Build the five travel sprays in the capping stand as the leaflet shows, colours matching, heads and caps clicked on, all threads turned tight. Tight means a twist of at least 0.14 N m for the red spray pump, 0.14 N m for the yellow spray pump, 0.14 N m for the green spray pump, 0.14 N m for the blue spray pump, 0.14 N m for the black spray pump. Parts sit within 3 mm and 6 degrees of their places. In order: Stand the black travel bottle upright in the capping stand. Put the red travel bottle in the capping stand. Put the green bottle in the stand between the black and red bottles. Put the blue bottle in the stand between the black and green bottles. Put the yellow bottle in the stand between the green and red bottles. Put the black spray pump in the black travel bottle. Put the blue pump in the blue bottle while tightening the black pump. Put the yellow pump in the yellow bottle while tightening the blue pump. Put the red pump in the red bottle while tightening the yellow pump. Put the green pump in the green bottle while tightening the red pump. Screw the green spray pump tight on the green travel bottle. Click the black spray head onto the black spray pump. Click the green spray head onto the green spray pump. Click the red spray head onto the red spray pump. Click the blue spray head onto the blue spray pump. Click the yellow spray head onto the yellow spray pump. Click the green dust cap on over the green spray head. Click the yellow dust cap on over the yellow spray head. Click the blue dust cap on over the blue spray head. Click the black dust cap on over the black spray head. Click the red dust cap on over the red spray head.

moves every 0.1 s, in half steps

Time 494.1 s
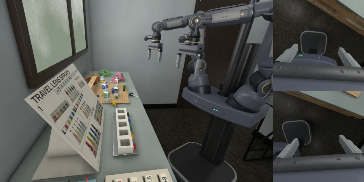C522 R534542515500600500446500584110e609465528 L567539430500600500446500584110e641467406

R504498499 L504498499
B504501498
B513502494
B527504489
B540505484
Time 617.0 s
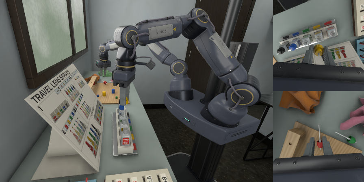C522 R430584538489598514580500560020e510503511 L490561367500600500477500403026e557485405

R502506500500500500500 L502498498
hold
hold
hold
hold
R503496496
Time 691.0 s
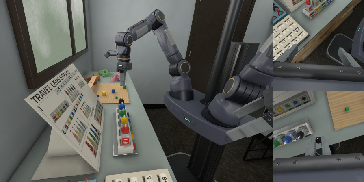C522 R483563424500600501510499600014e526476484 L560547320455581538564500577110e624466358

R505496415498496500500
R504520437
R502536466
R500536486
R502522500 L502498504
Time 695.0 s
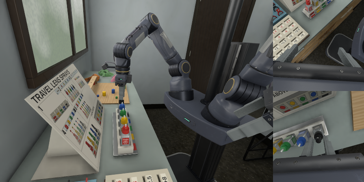C522 R484576410500600500508500600027e516482472 L561547320455581538564500577110e624466358

R492456535500494500500
R483462575500490500500
R476484610500484500500e523488572
R468498627500482500500
R466500631500482500500
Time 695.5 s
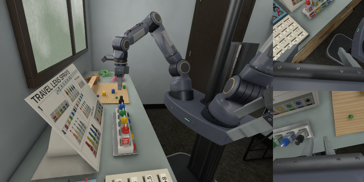C522 R478569430500600500497500600027e523479487 L561547320455581538564500577110e624465358

R470502629500482500500
R471506625502482500500
R476520610502484500500
R480534583500486500500
R488548552500490500500
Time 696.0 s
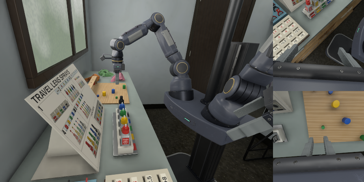C522 R471573459500600500483500598027e528478498 L560547320455581538564500577110e624465358

R493554527
R499552508
R500540502
R502522502
R502508502
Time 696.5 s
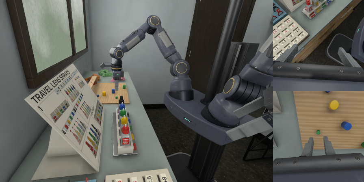C522 R470585463500600500481500598027e523482498 L560547320455581538564500577110e624465358

hold
R502498500
hold
hold
hold
R502498500
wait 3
R502522500
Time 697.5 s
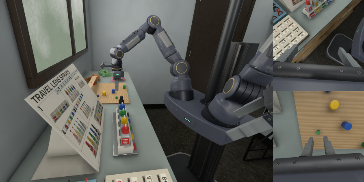C522 R470585462500600500481500598027e523482498 L560547320455581538564500577110e624465358

R502548500e472522504
R502562500
R502558500
R502546500
R502532500
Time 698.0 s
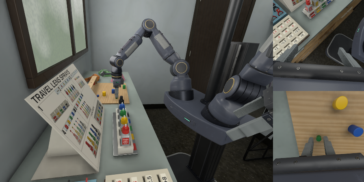C522 R470598462500600500481500598027e516487498 L560547320455581538564500577110e624465358

R502516502
hold
hold
R500498500500500500481
hold
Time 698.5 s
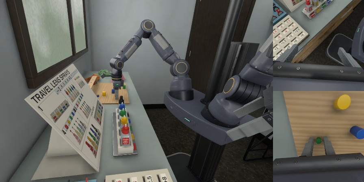C522 R470601462500600500481500598027e515488498 L560547320455581538564500577110e624465358

R502498500
hold
hold
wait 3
R500468502
R502436500
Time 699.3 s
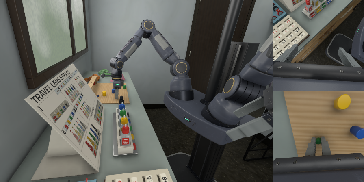C522 R470599462500600500481500598014e516487498 L560547320455581538564500577110e624465358

R503408496
R506398487
R508382471500502500500
R512376454
R519388425500504500500
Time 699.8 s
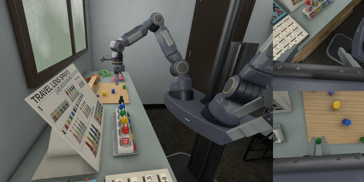C522 R471571456499600500481500598014e529477497 L560547320455581538564500577110e624465358

R524414400e500492472
R527452380500502498500e473506461
R529480367500502498500e459514447
R531498363500504500500e455516433
R533500361
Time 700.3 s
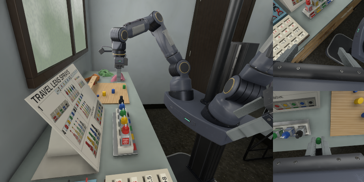C522 R478559425500600501484500599014e523478485 L560547320455581538564500577110e624465358

R532500359
R531500363498502500500
R531502367
R527506382498502500500
R523520408498502500500e483532428
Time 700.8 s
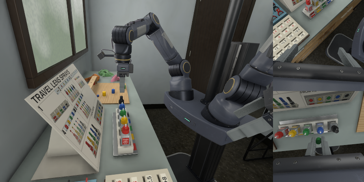C522 R486560390500600501486499599014e516484461 L560547320455581538564500577110e624465358

R516536437e483532446
R508544469e486524470
R502540488e488516483
R502526498
hold
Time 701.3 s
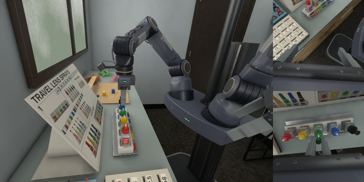C522 R488569381500600500487500599014e512490453 L560547320455581538564500577110e624465358

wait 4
R501498504
hold
hold
hold
R502514504
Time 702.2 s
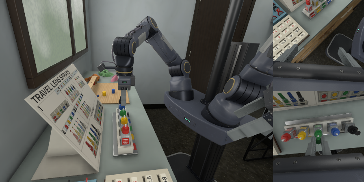C522 R488569381500600500487500599014e513490453 L561547320455581538564500577110e624465358

R502526502
R502530502
R500526502
R501524504
R502524504
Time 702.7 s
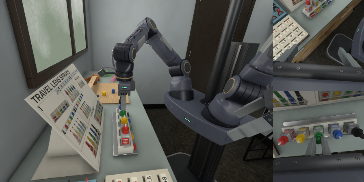C522 R488575381500600499487500599014e511491452 L561547320455581538564500577110e624465358

R502524504
hold
hold
R501506504
R501500504
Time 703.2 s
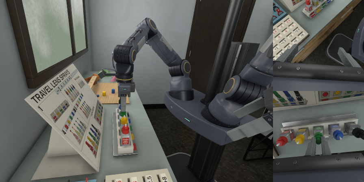C522 R488576381500600500487500599014e511492452 L561547320455581538564500577110e624465358

R502494504
R502488504
hold
hold
hold
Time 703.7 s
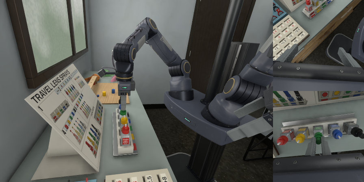C522 R488575381500600500487500599014e512491452 L561547320455581538564500577110e624465358

R500502502
R500506502500500500513
hold
hold
hold
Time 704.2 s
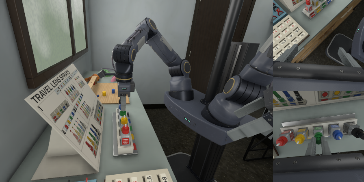C522 R488576381500600500487500599016e511491452 L561547320455581538564500577110e624465358

hold
hold
hold
hold
R497474508
R490448519
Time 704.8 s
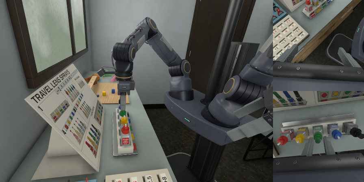C522 R487572382500600500487500599027e512491452 L560547320455581538564500577110e624465358

R470436546500498502500
R449444573
R431464595500496500500e492492567
R425484606
R423498609500494500500
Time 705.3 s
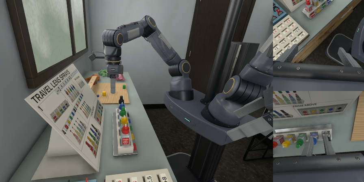C522 R472563403500600500484500599027e512487466 L560547320455581538564500577110e624465358

R421498611
R423498609500496500500
R425498606502496500500
R423500607502494500500e485520542
R425502606500494500500e481526541
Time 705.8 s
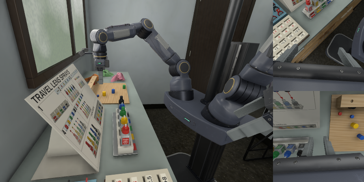C522 R451563430500600500479500598027e510489480 L561547320455581538564500577110e624465358

R425516606500496500500
R433532593500496502500
R447552575
R464562553500498502500
R481564529500498500500
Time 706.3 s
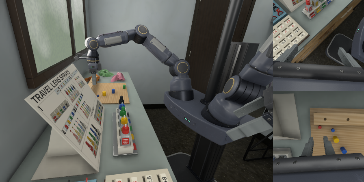C522 R437574450500600500476500597027e504497487 L560547320455581538564500577110e624465358

R490560513
R497552506
R502540502
R502522500
R502506500
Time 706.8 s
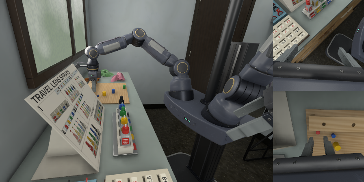C522 R436585451500600500476500597027e501502487 L560547320455581538564500577110e624465358

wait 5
R502498500
hold
hold
R504524498
R504548498500498502500e486522502
R504564499e482530502
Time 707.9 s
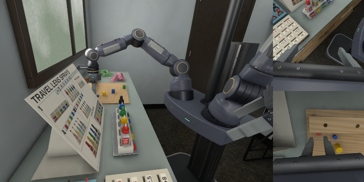C522 R436590450500600500475500597027e500504487 L561547320455581538564500577110e624465358

R502560500
R502546500
R502532500
R502516502
hold
